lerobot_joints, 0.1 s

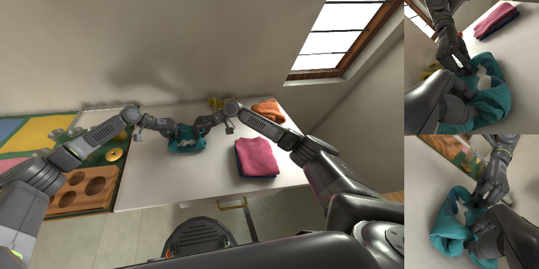R joints 57 33 -62 81 97 -56 -51, 511 -57 852, 4 22 -97, 15 96 23, 2, tips 15 37 125, 22 55 127, 1 54 126, -13 45 121, -28 49 109. L joints 63 34 -70 80 104 -54 -54, 513 63 857, 3 -21 -98, -12 97 -21, 0, tips 15 -38 125, 22 -53 126, 2 -53 126, -13 -48 122, -27 -49 110. Torso joints 294. Base. Head -8 48. Camera 90 -11 1380, 63 -9 -77, -14 -99 1
{"right_j1.pos": 57.3, "right_j2.pos": 33.0, "right_j3.pos": -61.9, "right_j4.pos": 81.4, "right_j5.pos": 97.2, "right_j6.pos": -55.7, "right_j7.pos": -51.5, "right_grip.pos": 2, "right_thumb_x.pos": 15.0, "right_thumb_y.pos": 37.3, "right_thumb_z.pos": 125.5, "right_index_x.pos": 22.1, "right_index_y.pos": 55.4, "right_index_z.pos": 127.0, "right_middle_x.pos": 0.7, "right_middle_y.pos": 53.5, "right_middle_z.pos": 126.1, "right_ring_x.pos": -12.8, "right_ring_y.pos": 45.5, "right_ring_z.pos": 120.8, "right_little_x.pos": -27.8, "right_little_y.pos": 49.3, "right_little_z.pos": 109.4, "left_j1.pos": 63.1, "left_j2.pos": 34.4, "left_j3.pos": -69.6, "left_j4.pos": 79.9, "left_j5.pos": 104.1, "left_j6.pos": -54.3, "left_j7.pos": -54.5, "left_grip.pos": 0, "left_thumb_x.pos": 15.2, "left_thumb_y.pos": -37.7, "left_thumb_z.pos": 125.3, "left_index_x.pos": 21.5, "left_index_y.pos": -53.4, "left_index_z.pos": 126.3, "left_middle_x.pos": 2.4, "left_middle_y.pos": -52.5, "left_middle_z.pos": 125.9, "left_ring_x.pos": -13.1, "left_ring_y.pos": -47.8, "left_ring_z.pos": 121.9, "left_little_x.pos": -27.2, "left_little_y.pos": -48.9, "left_little_z.pos": 109.7, "t1.pos": 293.8, "forward.pos": 0.0, "left.pos": 0.0, "turn_left.pos": 0.0, "pan.pos": -8.0, "tilt.pos": 48.0}

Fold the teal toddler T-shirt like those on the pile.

{"right_j1.pos": 57.2, "right_j2.pos": 33.0, "right_j3.pos": -62.0, "right_j4.pos": 81.3, "right_j5.pos": 97.1, "right_j6.pos": -55.8, "right_j7.pos": -51.5, "right_grip.pos": 0, "right_thumb_x.pos": 21.7, "right_thumb_y.pos": 84.9, "right_thumb_z.pos": 97.2, "right_index_x.pos": 18.0, "right_index_y.pos": 25.4, "right_index_z.pos": 112.0, "right_middle_x.pos": 4.7, "right_middle_y.pos": 39.0, "right_middle_z.pos": 118.6, "right_ring_x.pos": -11.6, "right_ring_y.pos": 42.4, "right_ring_z.pos": 118.9, "right_little_x.pos": -27.8, "right_little_y.pos": 49.5, "right_little_z.pos": 109.3, "left_j1.pos": 62.9, "left_j2.pos": 34.5, "left_j3.pos": -69.7, "left_j4.pos": 79.9, "left_j5.pos": 104.0, "left_j6.pos": -54.3, "left_j7.pos": -54.6, "left_grip.pos": 0, "left_thumb_x.pos": 21.0, "left_thumb_y.pos": -82.1, "left_thumb_z.pos": 99.8, "left_index_x.pos": 18.4, "left_index_y.pos": -28.2, "left_index_z.pos": 113.7, "left_middle_x.pos": 4.7, "left_middle_y.pos": -39.9, "left_middle_z.pos": 119.2, "left_ring_x.pos": -12.9, "left_ring_y.pos": -48.1, "left_ring_z.pos": 121.5, "left_little_x.pos": -27.6, "left_little_y.pos": -50.4, "left_little_z.pos": 109.7, "t1.pos": 293.5, "forward.pos": 0.1, "left.pos": 0.0, "turn_left.pos": 0.0, "pan.pos": -8.1, "tilt.pos": 48.0}
